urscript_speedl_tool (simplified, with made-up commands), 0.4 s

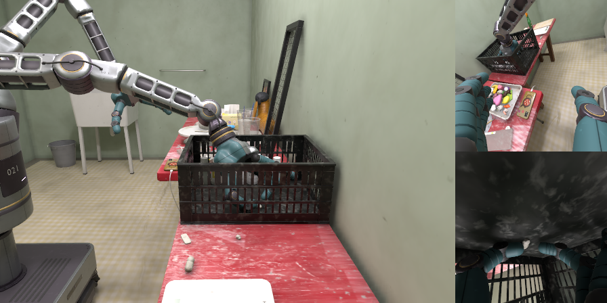R 109 459 897, 50 80 -34, 70 -14 71, 32, tips 0 -31 206, 37 164 207, 0 29 210, -37 164 207. L -378 249 1315, 53 47 -71, -84 38 -38, 202, tips 0 120 232, 37 -117 234, 0 -117 234, -37 -117 234. Camera 1192, 0 30 95, 100 0 0

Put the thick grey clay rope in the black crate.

right: speedl(in_tool([-0.018, 0.005, -0.023, 0.00, 0.00, 0.00]), a=5)
right: rq_move(206)
right: set_thumb([0.000, -0.002, 0.003])
right: set_index([0.000, 0.000, 0.000])
right: set_middle([0.000, 0.000, 0.000])
right: set_ring([0.000, 0.000, 0.000])
left: speedl(in_tool([0.001, 0.000, 0.001, 0.00, 0.00, 0.00]), a=5)
left: rq_move(0)
left: set_thumb([0.000, 0.000, 0.000])
left: set_index([0.000, 0.000, 0.000])
left: set_middle([0.000, 0.000, 0.000])
left: set_ring([0.000, 0.000, 0.000])
